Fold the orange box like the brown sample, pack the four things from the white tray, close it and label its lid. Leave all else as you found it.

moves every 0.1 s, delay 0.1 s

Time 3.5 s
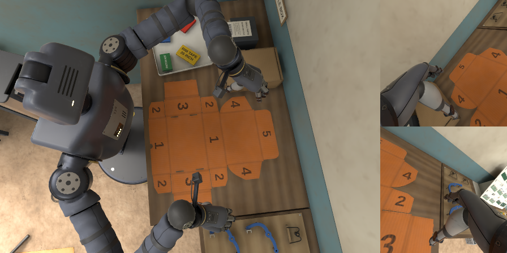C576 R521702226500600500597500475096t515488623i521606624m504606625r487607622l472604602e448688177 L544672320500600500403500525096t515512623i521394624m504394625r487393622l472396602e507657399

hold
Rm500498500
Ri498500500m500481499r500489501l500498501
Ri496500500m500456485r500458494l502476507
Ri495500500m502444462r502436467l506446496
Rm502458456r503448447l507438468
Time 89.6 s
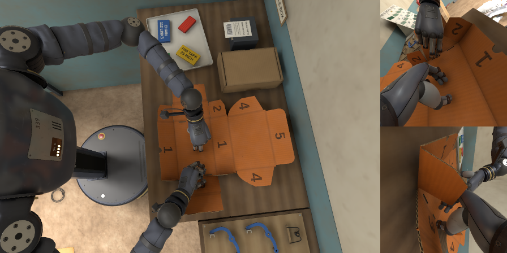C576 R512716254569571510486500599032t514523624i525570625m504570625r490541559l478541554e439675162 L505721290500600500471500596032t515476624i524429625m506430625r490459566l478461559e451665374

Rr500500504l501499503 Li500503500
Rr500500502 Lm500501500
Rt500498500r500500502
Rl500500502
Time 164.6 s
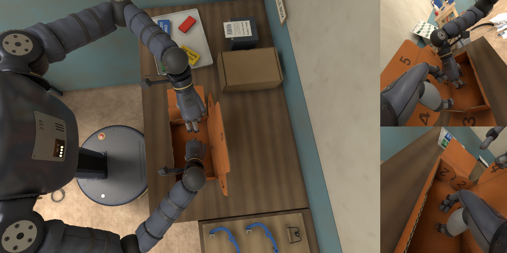C576 R502721277501600499505501600030t512520624i523565624m506566624r490543557l478541552e454692196 L498682300504599488462512592047t515486624i524424625m506424625r490460566l479461559e443659389

Ri500503501r500499503l501499503 Lt500498500i500499500m500499500r500499500
Rt504510499i500501501m500499500 L503502503m500499500
Rt504511499r499500500l501500500 L501503513498502500500
Rr500500499l500500499 L500504526496504499500t500502500
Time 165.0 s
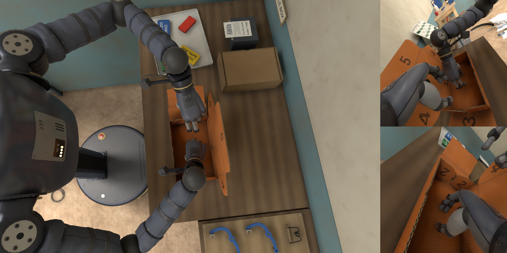C576 R502721277501600498505502600031t512520624i523565624m506567624r490542560l479540554e454692196 L498682300504599488462512592044t515482624i524423625m506423625r490460566l479461559e443659389

Rt504510499i500502501m500501500 L498505540494505498500
Rt503509499 L497505549492506498500
Rt503508500i500503501 L496506555491507498500
Rr500500501l500500501 L496507556490508498500
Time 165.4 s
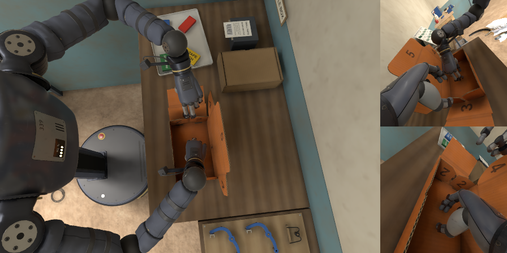C576 R502721277501600499505501600031t512520624i523565624m506567624r490541559l478540553e454692196 L496683315506598480469521593047t515484624i524422625m506422625r490459566l479461559e431660398

L495511554490508498500
Rt504509499 L495514550489507497500e470502512
L495520546487506497500e475504508
L494524542486506498500
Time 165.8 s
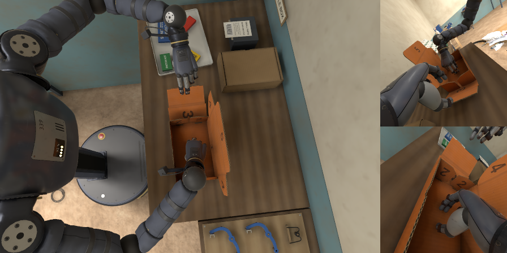C576 R502721277501600499505501600031t512520624i523565624m506567624r490541560l478540554e454692196 L493686337508593464480536591047t515484624i524422625m506422625r490459566l479461559e416662405

L494528537486506498500
Rt504511499i500502500 L496530531488505498500
Rt504512499m500499500r500500499l501500499 L499531512492503499500
Ri500501501r500501498 L503529493
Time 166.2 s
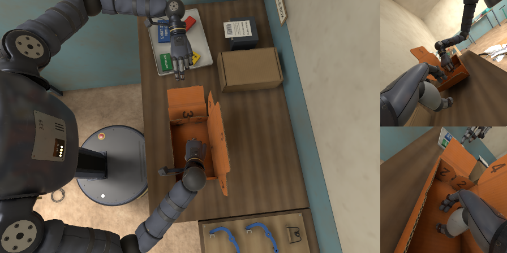C576 R502721277501600499505501600031t512520624i523565624m506567624r490541560l478540554e454692196 L489696352508584446489555583047t515484624i524422625m506422625r490459566l479461559e410667405

Rt504514499i500500501m500498500l500501498 L505526482
Rt504516498m500497499r499501498 L506521479
Rt504515498m500499499r499501498l500501498 L505507479502500501500
Rt504512499i500501500m500501500 L505491479502500501500e505495501
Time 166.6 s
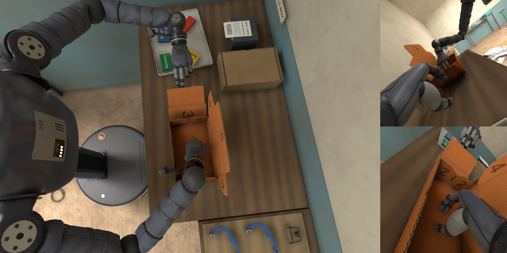C576 R502721277501600499505501600030t512520624i523565624m506566624r490542558l478541553e454692196 L490707347508582443490557581047t515484624i524422625m506422625r490459566l479461559e411673402

Rt504510499i500502500m500502501 L506483480503500501500
Rt504509499m500502501r500499501l501499501 L506483479503500501500
Ri500503501r500499502l501499502 L506484477503500501500
Rt504510499i500502501 L506484476503500500500
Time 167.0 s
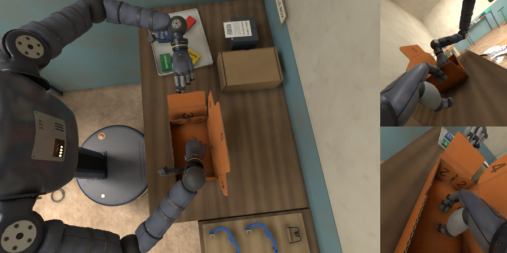C576 R502721277501600499505501600031t512520624i523565624m506567624r490542557l479541552e454692196 L491700337506585447489553584047t515484624i524422625m506422625r490459566l479461559e414670402

Rt504512499i500501501m500499500 L506486474504500500500
Rt504513499i500500501r500501499l500500499 L506488473504500501500
Rr500501498l500501498 L507491472504500501500
L507494472504500501500
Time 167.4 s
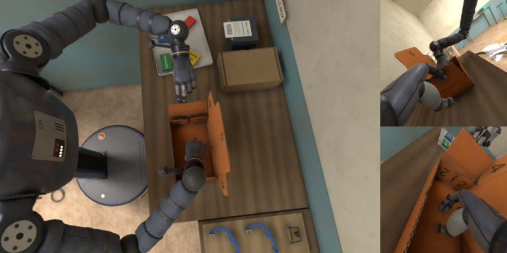C576 R502721277501600499505501600031t512520624i523565624m506566624r490542559l479541553e454692196 L492694327506587452489549587047t515484624i524422625m506423625r490459566l479461559e418669401

Rt504511499i500502500m500501500 L507499472504500501500e516498493
Rt504510499m500502500l500500501 L507502473503500500500m500499501
Rt504509500i501503501r500499502l501499502 L506507475502500500500
L505511479
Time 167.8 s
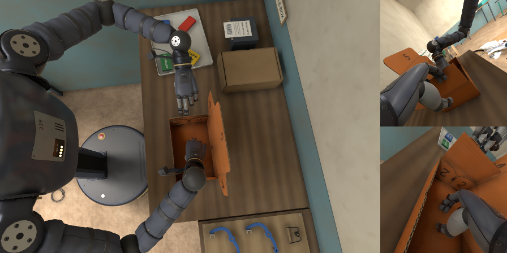C576 R502721277501600499505501600031t512520624i523565624m506566624r490543557l478542552e454692196 L494693315505590457489543589047t515484624i524422625m506423625r490459566l479461559e425669397

Rt504512499i500501501m500499500 L505514483501500501500
Rr500500499l500500499 L504517487500500501500
L504519491497500500500
Rt503510499 L504520494495500500500
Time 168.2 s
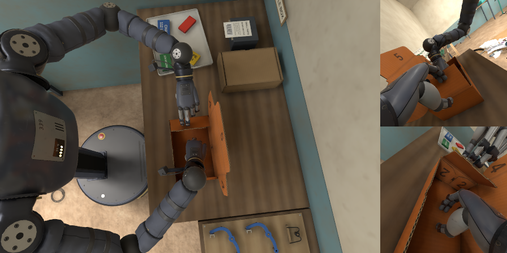C576 R502721277501600499505501600031t512520624i523565624m506567624r490542559l479541553e454692196 L495697307505590458489543590047t515484624i524422625m506422626r490459566l479461559e429672393

Rt503509499i500502500m500501500l500500501 L504519497493500499500
Rt503508500i500503501m500502501r500500502 L504519498493499499500m500501499
Rl501500502 L503518499495499500500
Rt504510499i500502501m500500501 L503517500
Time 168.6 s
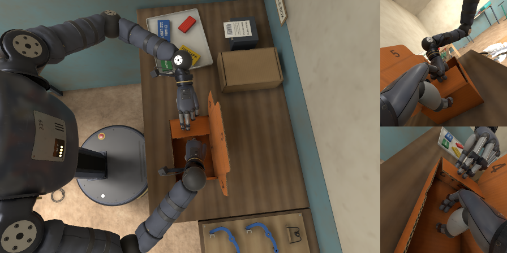C576 R502721277501600499505501600031t512520624i523565624m506567624r490542558l478541553e454692196 L495704305507586450489551585048t515484624i524422625m506421626r490459566l479461559e426678391

Rt504511499m500499500 L503517501t500499500m500503500
Rt504509499m500501500 L503517501t500498500m500501500e499504498
L503517501t500494500i500503500m500502500r500500499l500500499e499504498
Rt504508500i501503501 L503516501t500492499i500504499m500502499r500500497l500500497e499504497
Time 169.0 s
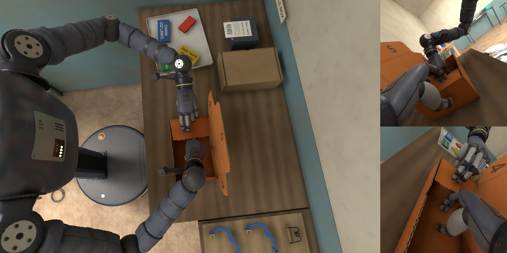C576 R502721277501600499505501600031t512520624i523565624m506567625r490542560l479541554e454692196 L495709304507585448489552584049t515485624i524422625m506421625r490459566l479461559e425681389

Rr500499501 L503512500i500505499m500503499e499503498
Rt504510499 Lr500500497e500502499
Ri500503501r500500499 Lt501496500i499502500r500500497l500500498
Lt501498500m500500501l500500498
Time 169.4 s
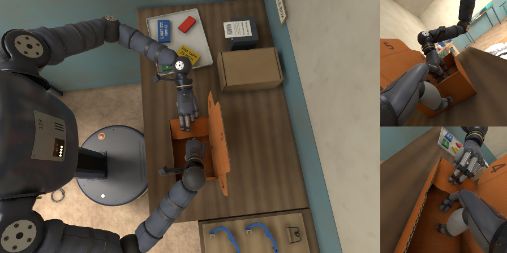C576 R502721277501600499505501600031t512519624i523565624m506568624r490541560l479541554e454692196 L495712305507585448489552585044t515482624i524424625m506423624r490459563l479461557e425682389

Lt501497500r500499498l500499498
Rt504511499i500502501m500499500l500500499 L503504500503500501500t501495500i500504500m500502500
Rt504512499 L503503501508500502500
Rr500501499l500500499 L503502501510500502500t501494500i500505500m500503499
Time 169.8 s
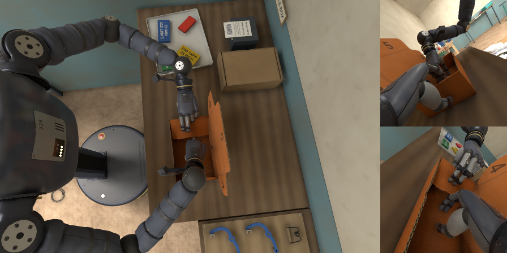C576 R502721277501600499505501600031t512519624i523564624m506568624r490542559l479541554e454692196 L495713305507586450489551586044t515482624i523424625m506422625r490459560l478460554e425681389

L503501502510500502500m500503500
Rt504511499 L503500503511500501500m500503500
Rt504510499 L503500503511500501500i499504500
Ri500502500m500501500 L503500503511500502500t499496499i499506499m500504499
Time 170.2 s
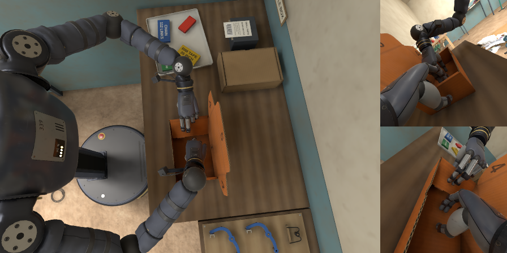C576 R502721277501600499505501600031t512520624i523565624m506567624r490542558l478541553e454692196 L495712305505593463488537592038t516478624i524425625m506424625r490459560l478459554e429677390

Rt503509499r500499501 L503500503511500502500t500496499i500505499
Rt503508500i500503501l500500501 L504501502513500502500
Rt504511500i500501501m500499500 L505503501516500503500
Rt504515498i500499500m500497499r500500499l501500500 L506503500518500503500t500499500e522483492
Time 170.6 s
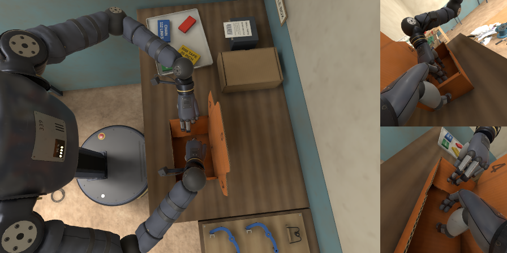C576 R502721277501600499505501600031t512520624i523566624m506567624r490542559l478541553e454692196 L495712306503598480488521597033t516474623i524426625m506425625r490459560l478459554e434672390

Rr500501498l500501498 L506504500518500502500t500499500i499505500e522483490
Rt504513498m500499500 L507504500518500502500t500499500m500502500
Rt504511499i500500501m500501501r499501498 L506505500518500503500t500498500m500502500
Rt504510499i500501501m500502501 L506505499518500503500i500504500m500502500
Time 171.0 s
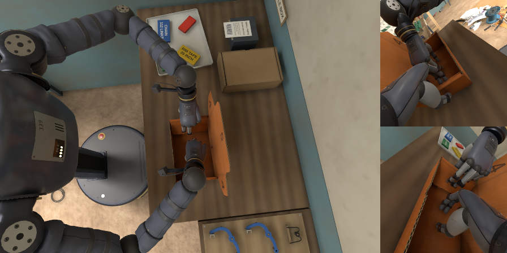C576 R502721277501600499505501600029t512521624i523566624m506565624r490542558l478541552e454692196 L496712307499600505487495599030t516473623i524428625m506428624r490459560l478459554e443665386

Rt504509500r499500500 L506506500517500502500t500498500m500502500
Rt504509499m500502500r500499502l501499501 L505506500510500501500t500498500i500504500m500502500
Rt503507500i500503501l501499502 Lt500498500m500502500
Rr500499503l501499503 L503503502t500498500i499504499m500502500
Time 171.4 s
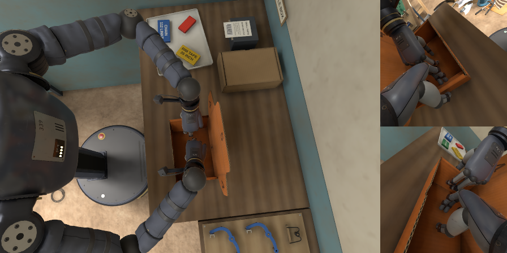C576 R502721277501600499505501600031t512520624i523565624m506567625r489542557l478541552e454692196 L497714307497596527488473595025t516470623i524431625m506430624r490459560l478459554e450662379

R503502501500500500500r500499503 L503502501m500502500
Rl501499502
Lt500497500m500502500
Rt501501500r500500501 Lt500495499i500503500m500502500r500500499
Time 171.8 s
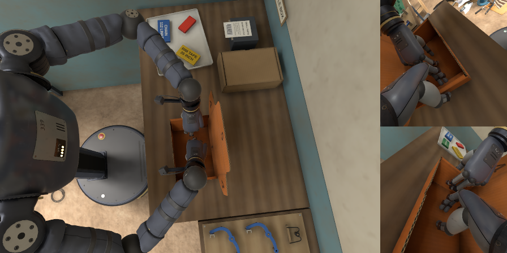C576 R502721277501600498505502600026t514526624i523567625m506568624r490541561l479540555e454692196 L498714307496596527488473595024t516470624i523433625m507431624r490459560l478459554e451662379

Lt500493498m500503500l500500499
Ri501502500m500501500 Lt500492498i500505500m500504499r500499498
R500510499500500501500t501499500r500500501l500500501 L500502500t500490497i499506499m499505499l500499498
R500520497 L498504500t501489497r500499498
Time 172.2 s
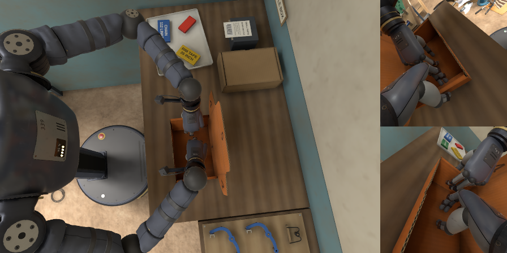C576 R502721277501600499505501600025t515527624i523567625m506568624r490541562l479540556e454692196 L498714307496596527488473595023t516470624i524433625m507432625r490458559l478459554e450662379

R499525497500500502500m500501501r500500501l500500501 L498507500m500505499r499499498l500499498
R499525497t500498501i500502501r500500501l500500501 L500510500
R499525497t500501501i500500501m500499500 L501511500t503488497
Rt500504500i500499500m500498499r500500498l501500499
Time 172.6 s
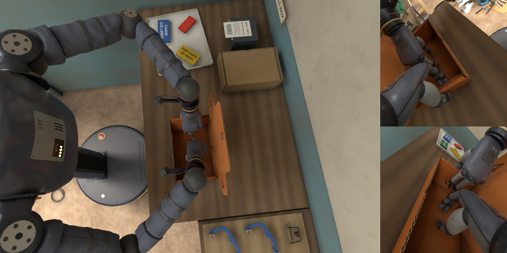C576 R502721277501600501506499600026t515527623i524568624m506569625r490541563l478539557e454692196 L497714307498596526487474596022t514471624i523435625m506433624r490457557l478458551e450662379

Rm500498500l501501498
Rr500500497
Rr500500497l500500498 Lt503487497i500502500r500500499
Rl500500498 L500508501t504476492i500506499m499507498r501500500
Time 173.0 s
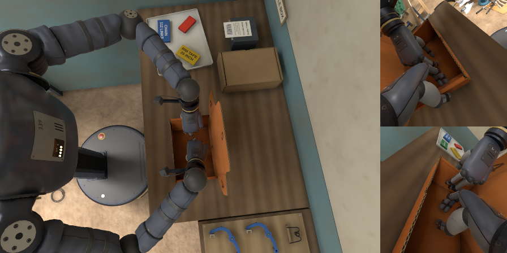C576 R502721277501600501506499600025t515527623i523568624m506567624r490541560l479540555e454692196 L497715306498596526487474596022t514472624i523436624m506434624r490457557l478458551e450662379

L500507501i500507499r500500501l501501501
Rr500501499l500501498 L501506501t505474491i500508498m499508497
L501505501t505474490m500509497r500501501
L501505500t505473490i499509498m500510497
Lt505472489i499510497
hold
Lt505470488i499511497m499512496
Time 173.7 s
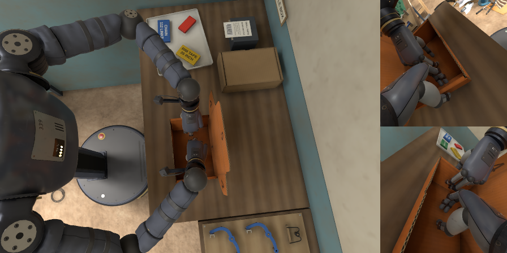C576 R502721277501600500506500600025t515527623i524568624m506566624r490542558l478541552e454692196 L497714307497597526487474596021t514471624i523436625m506434625r490458558l479459552e450662379

Lt506469487m499512495r500499500
hold
Lt506467486i499512496m500513495r500499499
Lt506466485
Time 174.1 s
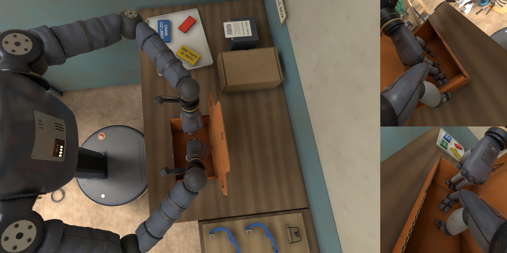C576 R502721277501600500506500600025t515527623i524568624m506566624r490542558l478541552e454692196 L497714307497597526487474596020t514470624i523436625m506434624r490457558l479459552e450662379

hold
Lt506465484i498513496m499513495l500499499
hold
L500505498501500501500t507466483m499512494r499500499
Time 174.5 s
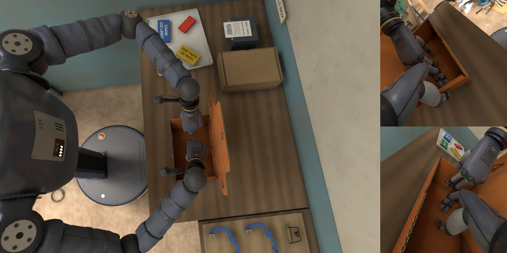C576 R502721277501600500506500600025t515527623i523567624m506566624r490542558l478541552e454692196 L497715307497596527487473595014t514467623i523439624m506437624r490457557l478459552e450662379

L501504497
Lm500508496
Lt507470485m500506498
hold
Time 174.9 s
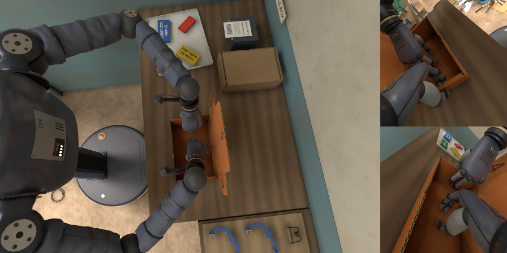C576 R502721277501600500506500600025t515526623i523567624m506566624r490542558l478541552e454692196 L497715308497596528487472595006t515463621i522442623m506442622r489457556l478458551e450662379

hold
L501502494
Rt501504500m500501500 L501500494
Rl501500501 L501499493
L502497493
Rt501505500
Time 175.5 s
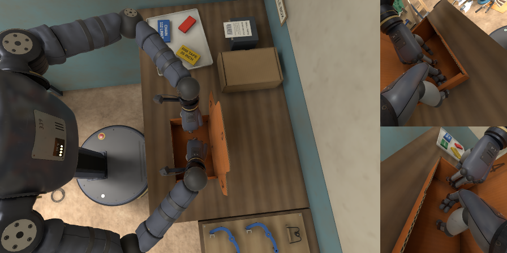C576 R502721277501600500506500600025t515526623i524567624m506566624r490542558l478541553e454692196 L497715308497596528487472595005t514463621i522443623m506442622r489457556l478458551e450662379

Rt501507500i500499501m500499500r500501499l500500499
Ri500498501r500501498
Rl500501498
Rt500506500i500499500
Rt500504500i500500501m500502500
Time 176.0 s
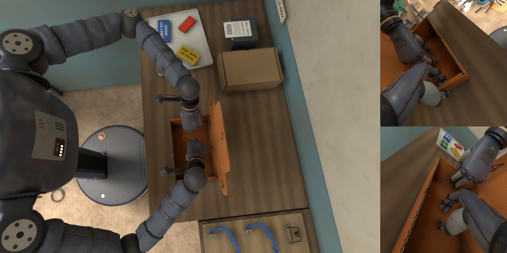C576 R503721278501600500506500600025t515526623i524566624m506565624r490543557l478541552e454692196 L497714309496596528487472595005t515463622i522442623m506442622r489457556l478458551e450662379

Rt500502501i500501501m500503501r500500501l500499501 Lt505479491i500506498m500504498
Rt500501501i500502501r500499503l501499503 L502499494t502492497i500502499m500501499
Rt500501501m500502501r500499504l501499504 L503499496499502500500t500501500i500499500m500499500
Rt500500501r500499504l501499503 L503498497
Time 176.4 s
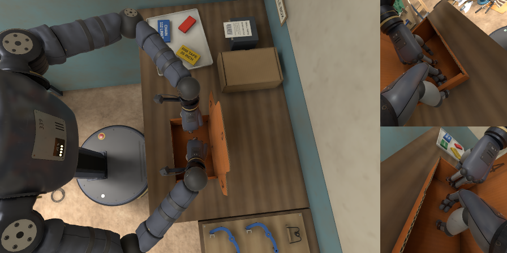C576 R502721278501600500506500600026t515526623i524567624m506568625r490542559l479541553e454692196 L497714308497596528487472595007t514464622i523442623m506442622r489457556l478458551e450662379

Rt500499501l500499503 L503497497
Ri500502501r500499502 L504496498500500501500m500501500
Rr500499502 L503497498499500501500i500502500
Rl500500501 L502498499493500500500t501496499
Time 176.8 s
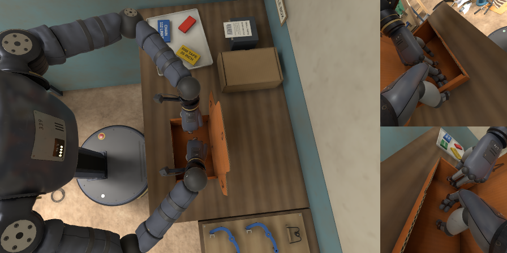C576 R502721277501600500506499600026t515526623i524567625m506568625r490541562l479540557e454692196 L497713308497596527488473595011t514467623i523441623m506442622r489457556l478458551e450662379

L501500500487500499500t501495498
L500501502484500498500t501493498
Rt500500501 L500502502483500498500t501492497
L500502501483500499500
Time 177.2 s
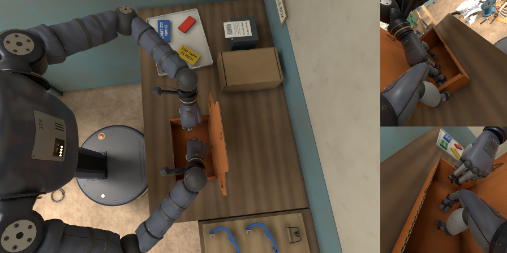C576 R502721277501600501505499600026t515526623i523567625m506568625r490540563l478540557e454692196 L496712308499600509488491599009t513467622i523443623m506442622r489457556l478458551e445664384

L500502501483500499500t502492497
L499503501484500499500t503492497
L499503500485500499500t504491497
L501503499490500499500
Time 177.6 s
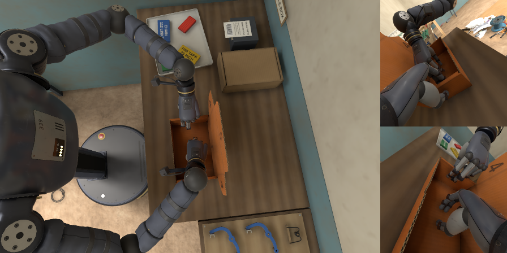C576 R502721277501600500505499600026t515526623i523567625m506568625r490540563l478540557e454692196 L495712308502599486488515598008t512465621i523443623m506442622r489457556l478458551e436669389

Lt505491497
L502503497499501501500t505490497
Lt506489497
hold
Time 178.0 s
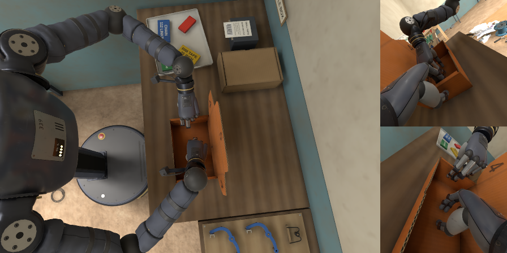C576 R502721277501600500505500600026t515526623i523567625m506568625r490540563l478540557e454692196 L495712308503598479488521597007t513465621i523443624m506442622r489457556l478458551e433672391

L501503497t504500502i501499502m501498503r501502510l501503508
Lt502504503i501495502m501499503
Rt500500501 Lt502505502m500500502
Lm500504501
Lm500505500
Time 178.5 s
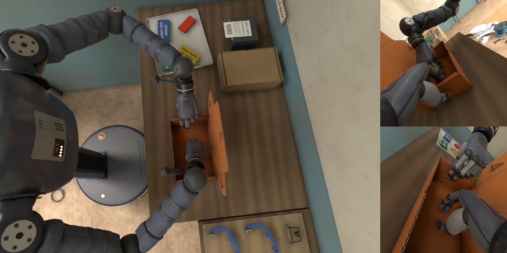C576 R502721277501600501505499600026t515527623i523567625m506568625r490540563l478540557e454692196 L495712307503598479488521597015t515470624i524439625m506441625r490459566l479461559e433672391

Lm500505500
Lm500505500
Lt501492499i500504499m500503499r500500499
Lt502478493i498511496m499508495r500500497l500499498
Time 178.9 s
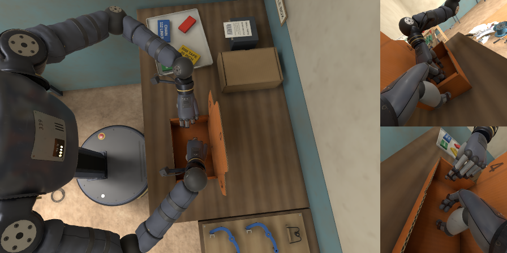C576 R502721277501600501505499600026t515527623i523567625m506568625r490540563l478540557e454692196 L495712307503598479488521597014t515471624i524438626m506447625r490459566l479461559e433672390

Lt504466486i497517493m499513491l501500497
Lt504466484i497515494m498515490r499500497l501500497
Rt500499501 Lt505467484m500517489r499500497l501500498
Ll500500498
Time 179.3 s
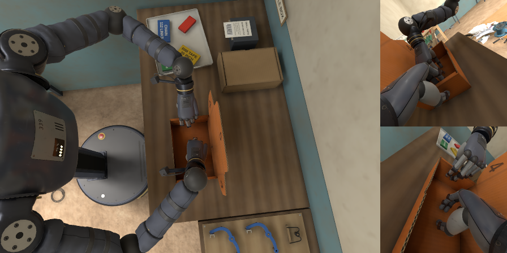C576 R502721277501600500505500600026t515526623i523567625m506568625r490540563l478540557e454692196 L494713308502598479489521597004t514466623i522447623m502447624r490459563l479461557e433672390

Lr500500497l500500498
Lt504468485m498517490l500500498
hold
L504503499r500499497l500499498
L504506499
L504508498
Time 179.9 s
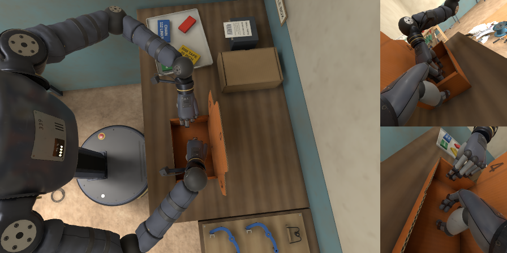C576 R502721277501600500505499600026t515526623i523567625m506568625r490540563l478540557e454692196 L494713308503598479489521597004t515466623i521447623m506447625r490459559l479461553e433672390

L504510498r500499498l500499499
L504513498
L504515498
L504517498t504467484i499511495m499516491r500499499l500499499
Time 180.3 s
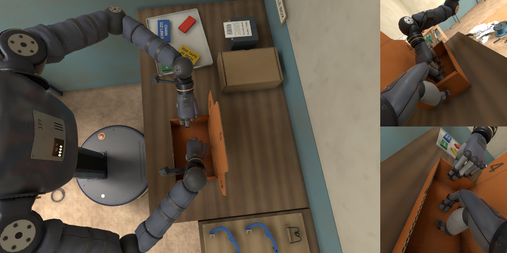C576 R502721277501600500506499600026t515526623i523567625m506568625r490540563l478540557e454692196 L495713308503598479488521597004t515466623i521447623m506447625r490458556l478459552e433672390

L504520498
L504522498
L504524497e499505497
hold
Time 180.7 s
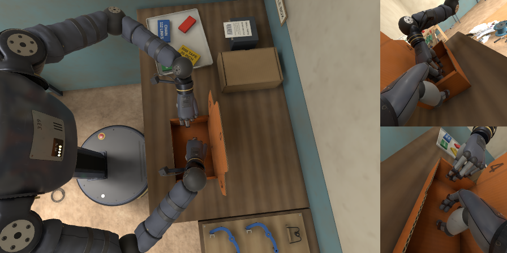C576 R502721277502600501506499600026t514526623i523567625m506568625r490540563l478540557e454692196 L495713308504598479489521597003t515465623i521446623m505447625r490457556l478458551e433672390

hold
hold
L504525497
Re494510498 L504528497e499512496
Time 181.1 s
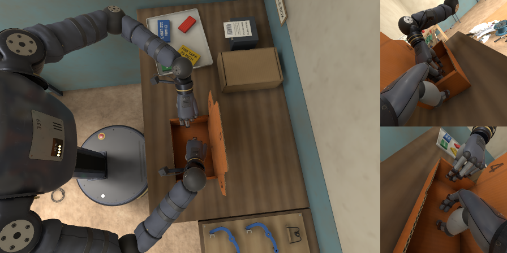C576 R502721277502600501506499600026t514526623i523567625m506568625r490540563l478540557e454692196 L495713308505598479489521597003t515465623i521446623m505447625r490457556l478458551e433672390

Re495513498 L504532497e499516496
Re495513498 L504533497e499517496
L503533498
hold
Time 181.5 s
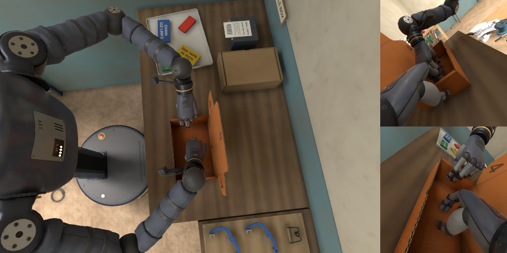C576 R502721277502600501506499600026t513526623i523567624m506568625r490540563l478540557e454694196 L495714308506598479489522597003t515465623i521447623m505447624r490456555l478458550e433674391

hold
Rt502498501m500501500 L503527497502500505500t502480492i500507497m500510495
Rt502496501i501505501m500503500r500500501l501500501 L503522497504499506500t500496499i500501499m500502499r500500501
Rt502493502i501507501m500506501r500500502l500500502 L504516497505499505500t500501500i500499500m500499500
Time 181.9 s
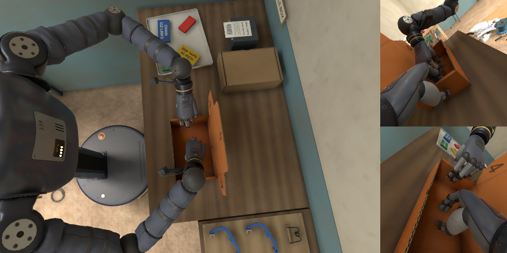C576 R502721277502600501506499600026t513527623i523567624m506568625r490540563l478540557e454695196 L495714308506598480489521597004t515465623i522447623m504447624r490456555l478458550e433674391

Rt502492502i501508501m500506501 L503510498505500504500t500502500i500497500m500497500r500500501
Rt502491502i501509501m500506501r500500502 L503504499505500504500t500502500i500496501m500496500
Rt502489502i501510501m500507501 L503497499504500504500t500504500i500492501m500491500r500501502l500501501
Rt502487502i501511501m501507501 L503492500t500506501i501492502m501489501r500501504l500501503
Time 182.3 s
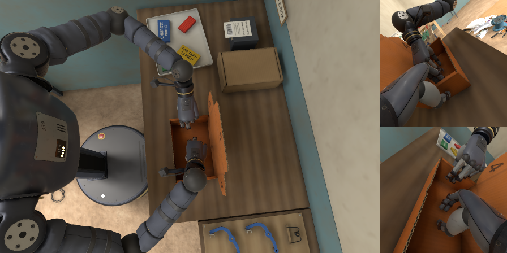C576 R502721277501600501505499600027t514527622i523568624m506571624r490540565l478540559e454695196 L495714307503599487488513598010t515470623i522444623m504445624r490456555l478458550e436672390

R500523497t502485503i500512502m501507502 L503489500501500501500t500506501i501492502r500502507l501503504
R501514496t502483503i500512502m501507502l501499500 L503489501t500502501i501495501m502495501r500501504l501501505
R501502494t502482503i500513502m500507502 L504487500r500503504l501501503
R503488492t502481502i500512502 L503482500t500498500i501498500m501499500r500502504
